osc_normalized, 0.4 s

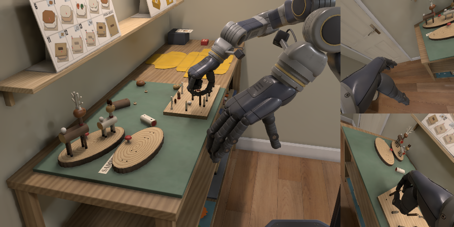R 437 -161 92, 7 3 -100, 93 36 8, 0, tips 17 36 106, 19 54 108, 6 44 68, -10 40 61, -21 40 55. L 374 380 234, 0 0 -100, -99 -17 0, 96, tips 15 12 123, 21 -106 124, 4 -106 125, -13 -107 122, -28 -104 102. Base. Camera 475 897 565, 5 -89 -45, -100 -4 -3

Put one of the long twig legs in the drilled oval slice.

[0.267, 0.370, 0.073, 0.000, -0.010, 0.086, 1.00, 0.000, 0.000, 0.000, 0.005, -0.012, -0.003, 0.000, 0.000, -0.018, 0.001, 0.005, -0.017, -0.002, 0.009, -0.016, 0.002, 0.000, -0.001, 0.000, 0.000, 0.000, -1.00, 0.000, 0.000, 0.000, 0.000, 0.000, 0.000, 0.000, 0.000, 0.000, 0.000, 0.000, 0.000, 0.000, 0.000, 0.000, 0.000, 0.000, 0.000]
